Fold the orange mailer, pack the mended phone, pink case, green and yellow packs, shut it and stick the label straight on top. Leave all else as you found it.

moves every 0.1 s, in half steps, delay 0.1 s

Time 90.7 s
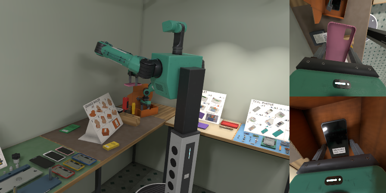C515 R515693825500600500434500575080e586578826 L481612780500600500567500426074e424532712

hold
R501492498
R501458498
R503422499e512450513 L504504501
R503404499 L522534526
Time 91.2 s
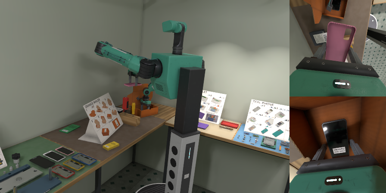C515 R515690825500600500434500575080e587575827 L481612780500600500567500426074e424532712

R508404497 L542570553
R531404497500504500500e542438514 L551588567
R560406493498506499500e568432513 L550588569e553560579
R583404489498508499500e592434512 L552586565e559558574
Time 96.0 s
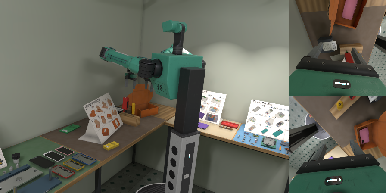C515 R517617760500600500451500587080e577530822 L468622803500600501571500430102e428542721

L386468535499496502500e496502494
L384472539e503508508
L393474538501498503500e509508514
L436484520
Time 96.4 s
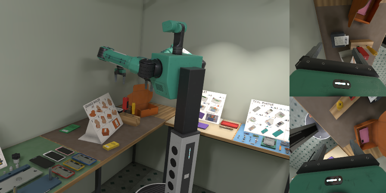C515 R517617760500600500451500587080e577530822 L443615811500600500573500432102e428542721

L481492505502498501503
L501496498
L503498497499500502500
hold
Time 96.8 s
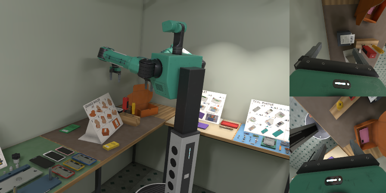C515 R517617760500600500451500587080e576530822 L437614813500600500574500432105e428542721

hold
hold
hold
hold
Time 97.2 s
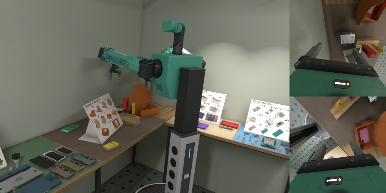C515 R517617760500600500451500587080e576530822 L437614813500600500573500432105e428542721

hold
hold
R500500500
L500498500
hold
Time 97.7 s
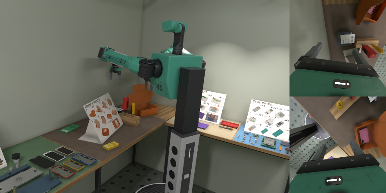C515 R517617760500600500451500587080e576530822 L437614813500600500574500432105e428542721

hold
L503498497
hold
B498506503
B494516509
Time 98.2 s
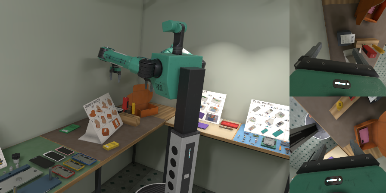C515 R517617760500600500451500587080e575530821 L437614813500600500574500432105e427543720

B490527515
B486537520
B482546526
B479552529
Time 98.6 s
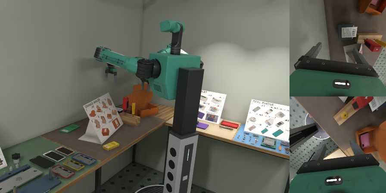C515 R505618746500600500446500584080e557530808 L423614794500600500577500436105e416542697

B477557532
B476559533
B477558533
B478557532
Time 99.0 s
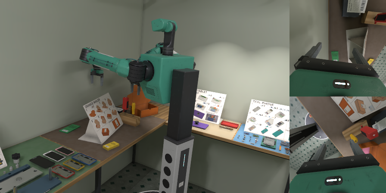C515 R486617720500600500439500579080e537530790 L400614761500600500582500443105e404542669

B479553530
B482546526
B486537521
B489527516
